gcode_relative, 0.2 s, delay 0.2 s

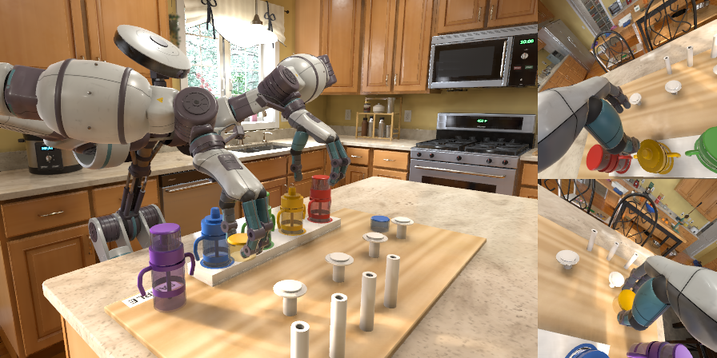R 769 -241 127, -1 1 -100, 99 -16 -1, 41, tips 21 25 153, 35 87 155, 8 87 154. L 711 74 191, 0 -1 -100, -96 -28 1, 71, tips 22 -12 153, 34 -103 154, 9 -104 154. Base. Camera 1218 -667 373, -65 73 -21, 74 67 0

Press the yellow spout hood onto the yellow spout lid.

T1 G91 G1 X-15.0 Y37.4 Z22.0 A0.0 B0.0 C0.0 S26.2
T2 G91 G1 X17.8 Y43.9 Z-10.5 A-0.4 B0.1 C5.8 S70.8
